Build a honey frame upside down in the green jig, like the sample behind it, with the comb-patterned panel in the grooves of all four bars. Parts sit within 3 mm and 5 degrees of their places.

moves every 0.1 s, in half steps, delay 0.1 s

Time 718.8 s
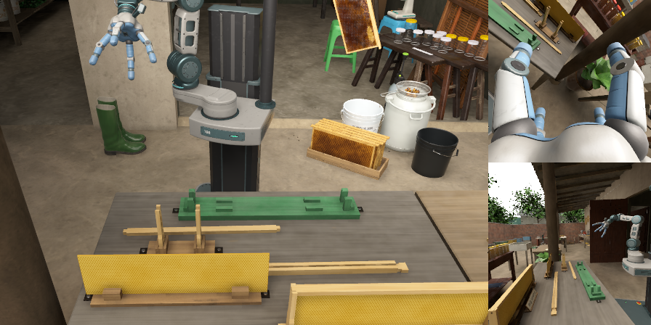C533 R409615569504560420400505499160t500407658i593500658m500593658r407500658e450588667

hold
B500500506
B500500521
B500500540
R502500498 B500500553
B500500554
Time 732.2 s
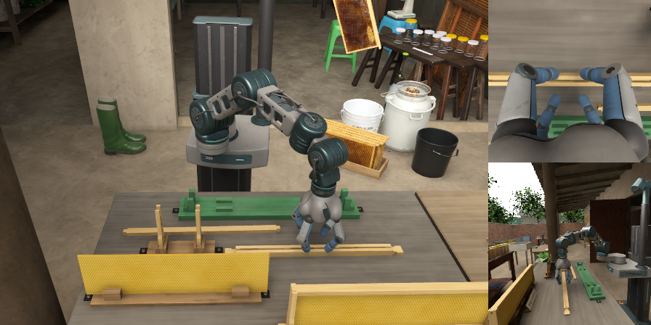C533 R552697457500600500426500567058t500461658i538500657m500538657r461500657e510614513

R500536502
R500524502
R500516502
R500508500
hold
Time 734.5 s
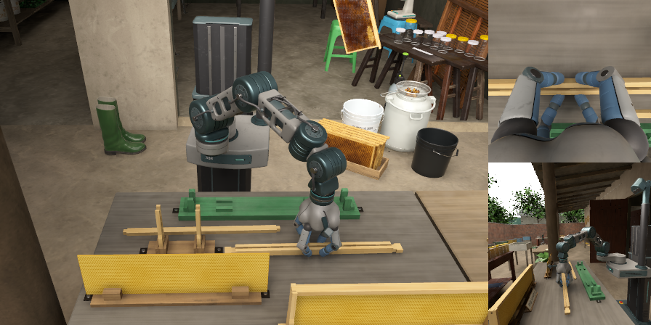C533 R552702457500600500427500568035t500473657i528500656m500527657r472500657e510616513

R500462500
R500472500
R500482500
R498490500
hold
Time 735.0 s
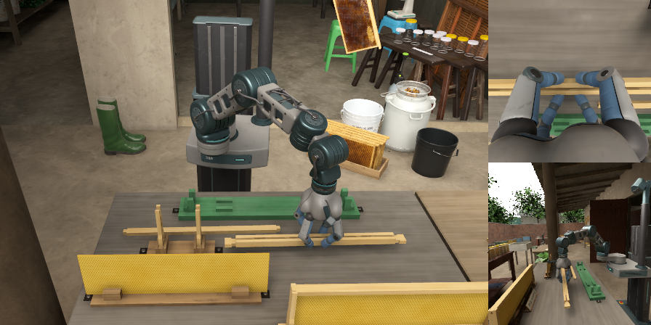C533 R552694457500600500427500568035t500473657i528500656m500527657r472500657e510613514

hold
R500498502
R496492506
R492486514
R481480530
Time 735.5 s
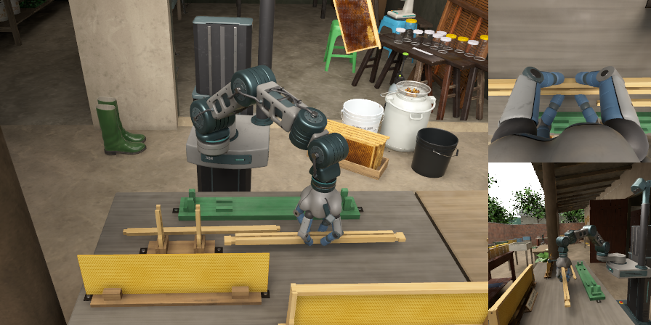C533 R552693458500600500427500568035t500473657i528500656m500527657r472500657e509612514

R467476549
R456474569500500498500
R448474583e446434567
R444476591e452430577
R444480593502502500500e454438583
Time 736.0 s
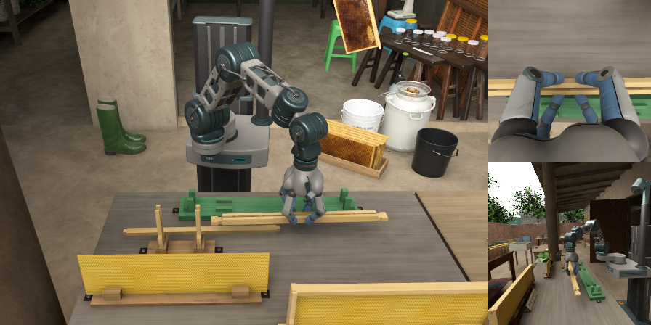C533 R541687474501600499427502568035t500473657i528500656m500527657r472500657e498600526

R442484591502502500500e454452583
R442488589502502500500e452466583
R452492579e458478575
R460498565502500500500e466488563
R471504549502500500500e477492545
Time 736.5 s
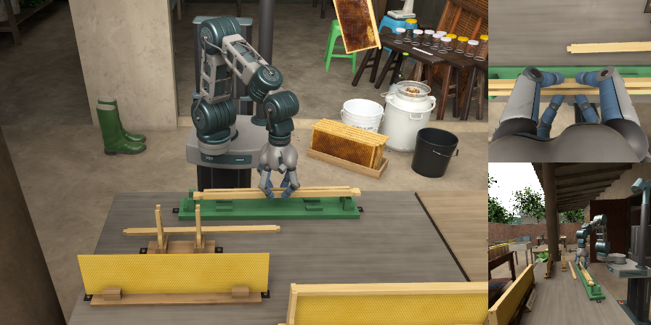C533 R527683496502600499428503569035t500473657i528500656m500527657r472500657e486589547

R481508532
R490510516t500517493m499474487
R496510506m499474487
R500506502m499474487
R500502500m499474487
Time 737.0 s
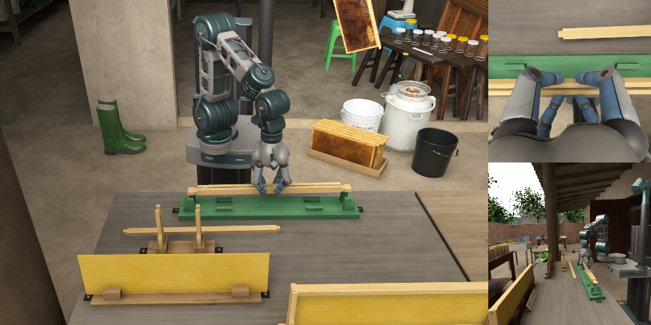C533 R523686502502600499428502569035t500473657i528500656m500527657r472500657e482588553

Rm499474487
Rm499474487
Rm498474487
R500502500m498474487
R500506500m498474487
R500508500m498474487
R500510502m498474487
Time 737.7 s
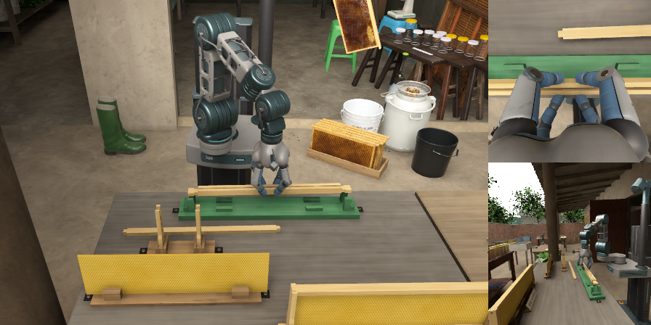C533 R523687502502600499428502569035t500473657i528500656m500527657r472500657e483588553

R500510502m498474487
R498510500m498474487
R498510498m498474487
R498508500m498474487
R500508500m498474487
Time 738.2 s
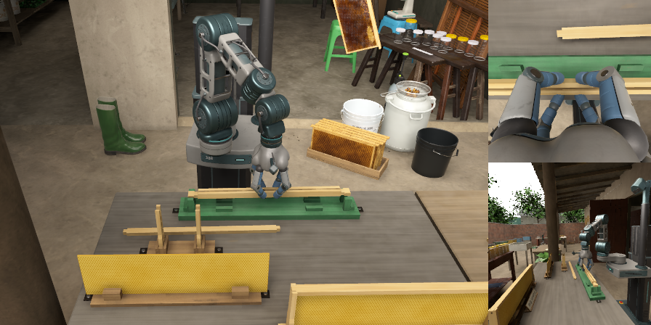C533 R523689502502600499428502569035t500473657i528500656m500527657r472500657e483588552

R502508500500500502500m498474487
R504510500500500504500m498474487
R504510500m498474487
R500510500m498474487
R498510500m498474487
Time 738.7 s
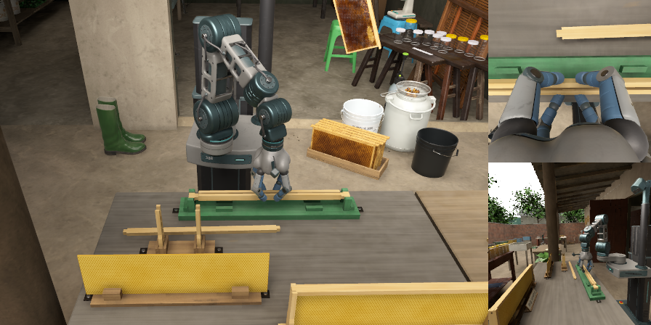C533 R524692502501600500428501569035t500473657i528500656m500527657r472500657e485588550

R498510500m498474487
R500510500m498474487
R500510500m498474487
R500512500m498474487
R500510500m498474487
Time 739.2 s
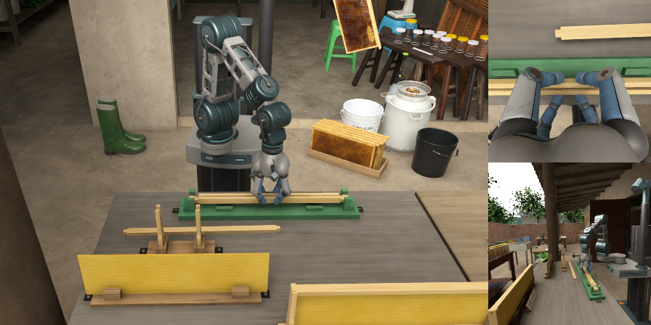C533 R524695502500600500428501569035t500473657i528500656m500527657r472500657e486588549

R500510500m498474487
R500510500m498474487
R498510500m498474487
R498510500m498474487
R498510500m498474487
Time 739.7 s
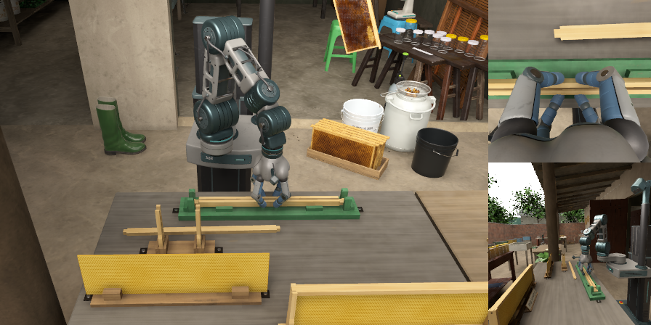C533 R524698502500600500428501569035t500473657i528500656m500527657r472500657e488589547

R498510500m498474487
R500512500m497474487
R500510500m497474487
R500500500m497474487r526499487
Ri475499487m497475487r526499487
